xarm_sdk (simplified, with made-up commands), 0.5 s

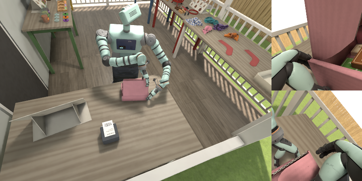R 522 167 1001, 7 2 -100, 93 36 7, 79, tips 13 -8 104, 18 84 105, 3 84 105. L 563 210 838, 3 -53 -85, -89 37 -27, 45, tips 12 -11 104, 18 -68 106, 4 -68 105. Base. Camera 1258 4 1839, -61 8 -79, 3 100 7
right.set_servo_cartesian([522.2, 166.6, 1001.0, 176.0, 0.0, 111.0])
right.set_gripper_position(837)
right.move_thumb(13.2, -8.0, 103.8)
right.move_index(17.8, 84.3, 105.2)
right.move_middle(3.3, 83.7, 104.9)
left.set_servo_cartesian([562.8, 210.3, 838.3, -162.4, -27.5, -121.2])
left.set_gripper_position(470)
left.move_thumb(12.3, -10.8, 104.4)
left.move_index(17.6, -67.8, 105.6)
left.move_middle(3.5, -68.0, 105.5)
base.move(0.0, 0.0, 0.0)

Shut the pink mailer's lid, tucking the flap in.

right.set_servo_cartesian([518.5, 165.6, 997.6, 175.0, 0.2, 111.0])
right.set_gripper_position(575)
right.move_thumb(12.9, 6.9, 103.9)
right.move_index(17.8, 71.6, 105.3)
right.move_middle(3.3, 70.3, 104.9)
left.set_servo_cartesian([562.8, 210.1, 838.2, -162.4, -27.5, -121.2])
left.set_gripper_position(462)
left.move_thumb(14.0, -11.0, 104.5)
left.move_index(17.7, -67.6, 105.6)
left.move_middle(4.0, -68.2, 105.2)
